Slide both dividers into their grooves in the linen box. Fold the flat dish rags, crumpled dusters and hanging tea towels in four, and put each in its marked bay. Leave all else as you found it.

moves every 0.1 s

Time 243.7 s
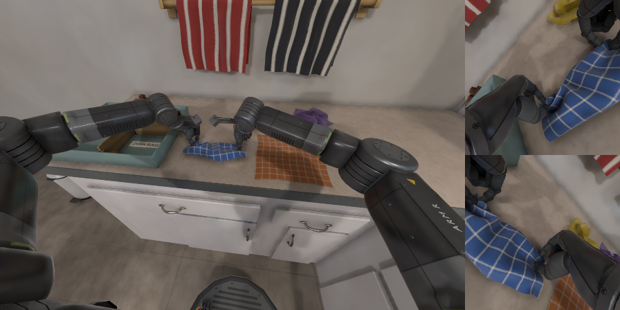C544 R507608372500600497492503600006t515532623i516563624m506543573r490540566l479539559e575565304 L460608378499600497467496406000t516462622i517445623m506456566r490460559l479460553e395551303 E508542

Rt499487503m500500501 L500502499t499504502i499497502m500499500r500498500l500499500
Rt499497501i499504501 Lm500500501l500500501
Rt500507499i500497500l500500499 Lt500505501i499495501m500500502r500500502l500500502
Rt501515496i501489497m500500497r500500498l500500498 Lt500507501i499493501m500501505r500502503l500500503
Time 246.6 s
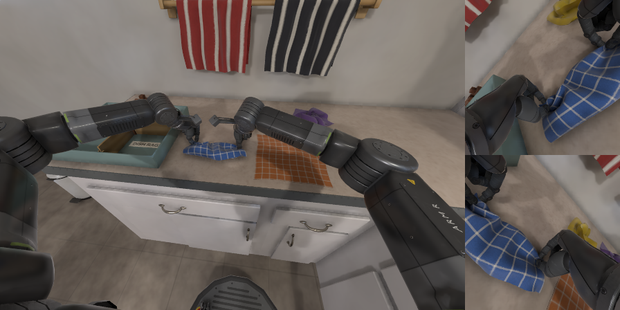C544 R507608372500600496492504600000t515540623i516554624m506544567r490540559l479540553e575565304 L460608378499600497467497406000t516462623i517447624m507455563r490459557l478459552e395551304 E508542

Rt505533482i507469481m500500497l500501498 Lt503473488i505524487
R501501499t506536479i508466478m500501498r500501499 Lt505463479i507534477l500499500
Rt506536478m500501498r500501499 Lt505463478r499499499
Rt506537478i508465477l500501499 Li508535477
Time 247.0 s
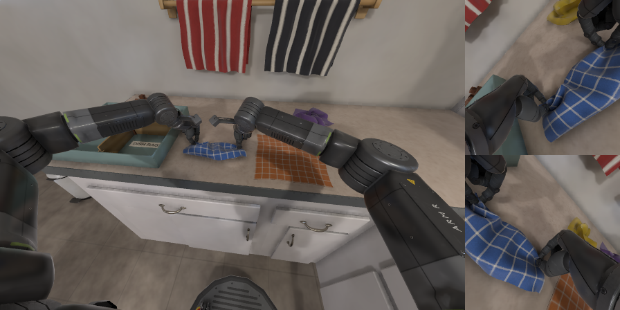C544 R507608372500600496492504600000t515541623i516554624m506545564r490541557l478541551e575565304 L460608378499600497467496406000t515459623i517447624m507455563r490457557l478458552e395551304 E508542

Rr499501499 L500501499l500500499
Rr499501499 Lt506464478m500500499
Li508536476
Rr500501499 Lt506464478
Ri508464477r500501499
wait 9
R501502499
hold
hold
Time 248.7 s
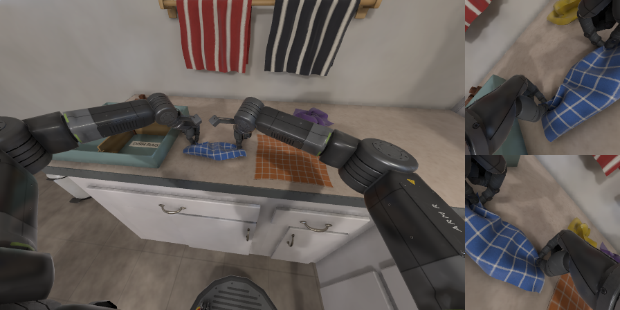C544 R507608372500600497492503600000t515542623i516555624m506545563r490543556l478542551e575565304 L460608378499600497467496406000t514459622i517447624m507455563r489457556l478458551e395551304 E508542

hold
hold
hold
hold
hold
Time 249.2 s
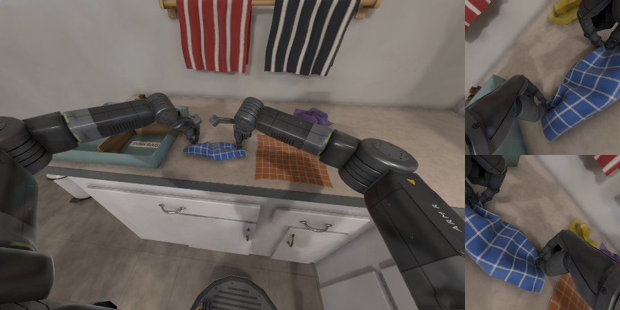C544 R507608372500600497492503600000t515542623i516555624m506545563r490543556l478542551e575565304 L460608378499600497467496406000t514459622i517448624m507455563r489457556l478458551e395551304 E508542

hold
Lt507464478
hold
hold
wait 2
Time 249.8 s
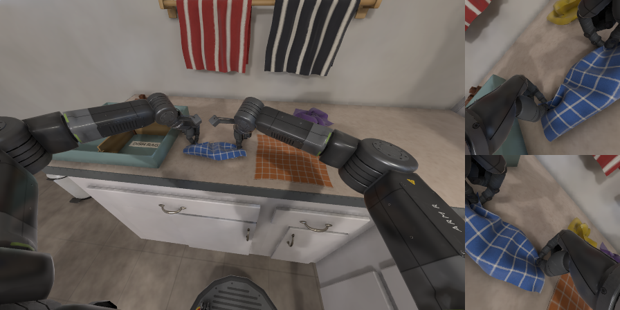C544 R507608372500600497492503600000t515542623i516555624m506545563r490543556l478542551e575565304 L460608378499600497467496406000t514459622i517448624m507455563r489457556l478458551e395551304 E508542

hold
hold
hold
hold
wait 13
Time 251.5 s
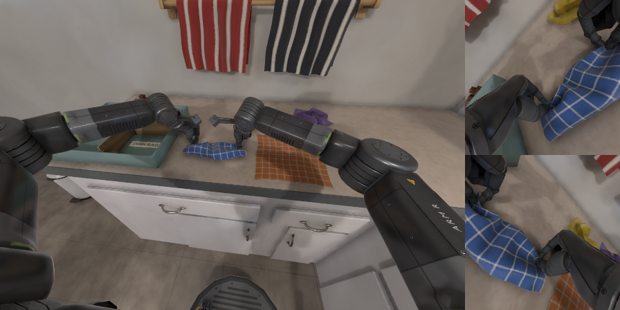C544 R507608372500600497492503600000t515542623i516555624m506545563r490543556l478542551e575565304 L460608378499600497467496406000t514459622i517448624m507455563r489457556l478458551e395551304 E508542

R502496499 L501495499500499500500
R502490499 L500489499
R502481499500501500500 L500480499501498500500
R502474498t506537478 L500474498501498500500
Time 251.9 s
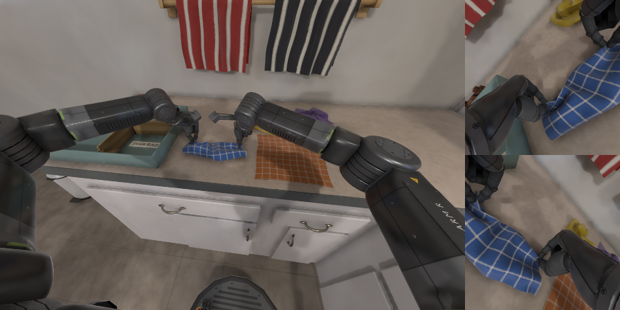C544 R507604372500600496493504600000t515542623i516555624m506545563r490543556l478542551e575563304 L460604378499600497469497405000t514459622i517448624m507455562r489457556l478458551e395550302 E508542

R502470497501502500500 L499470497500497500500
R503469497500502500500 L499468497500497500500
R503469496500503500500i508463476 L498467497
R503468495 L498468496500498500500
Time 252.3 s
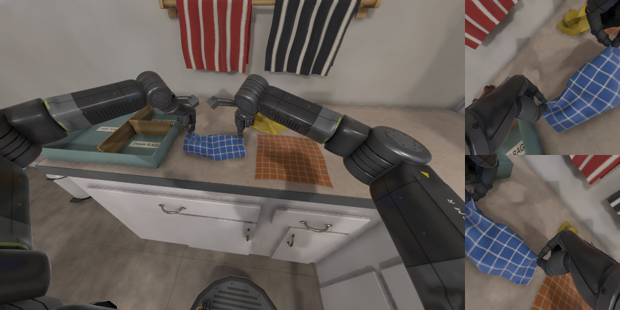C544 R508593371500600496496504600000t515542623i517555624m506545563r490543556l478542551e575558304 L459592377499600497472497404000t514459622i517448624m507455562r489457556l478458551e394546302 E508542

R503469492500502500500 L498469493500498500500
R503469490500502500500 L498469491500497500500
R503469487500503500500 L497470488
R503470486e502482498 L496470486500498500500e497487493
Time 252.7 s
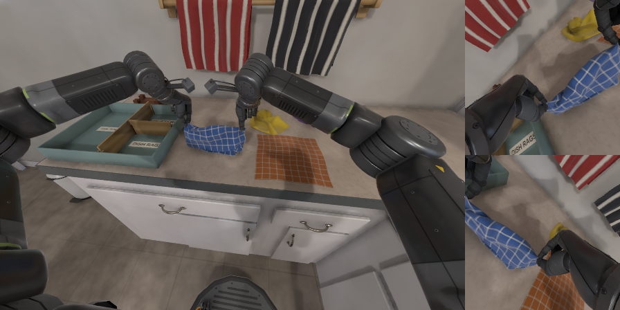C544 R509581368500600497499503600000t515542623i517555624m506545563r490543556l478542551e575552304 L458581374499600497475497403000t514459622i517448624m507455562r489457556l478458551e393542300 E508542

R502472484500502500500 L496472485500498500500
R502474484500502500500 L496474485500497501500
R502478486500502500500 L498478487
R502484489 L498484490
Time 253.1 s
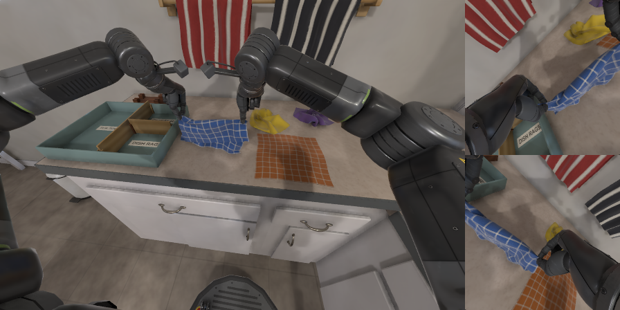C544 R509571362500600497501503600000t515542623i517555624m506545563r490543556l478542551e577545303 L456571369499600497478497403000t514459622i517448624m507455562r489457556l478458551e392537297 E508542

R502492494 L499491494
R501496497 L500496497
hold
hold
